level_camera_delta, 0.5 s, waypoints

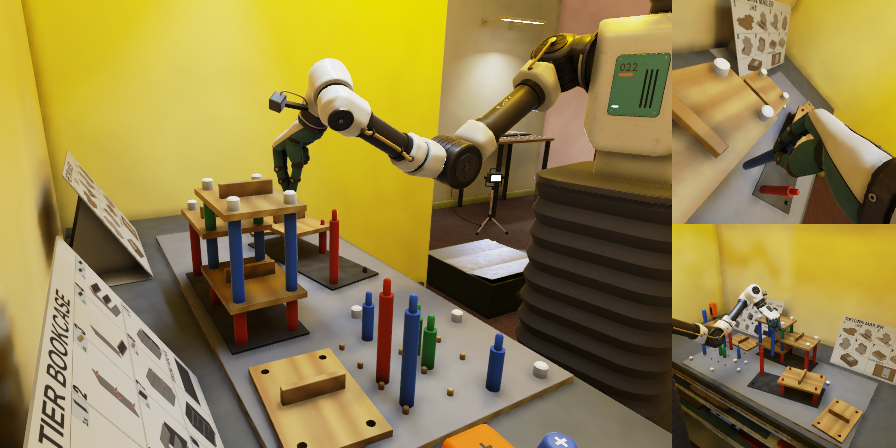R -91 196 896, 0 100 1, -67 -1 74, 0, tips 16 39 124, 23 50 125, 5 56 125, -10 42 56, -22 42 51. Base. Camera 450, 0 30 96, 100 -1 0

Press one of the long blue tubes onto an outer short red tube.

R444486611500489499501t501514495i499494498m500490495r500500500l500500500 B500500500
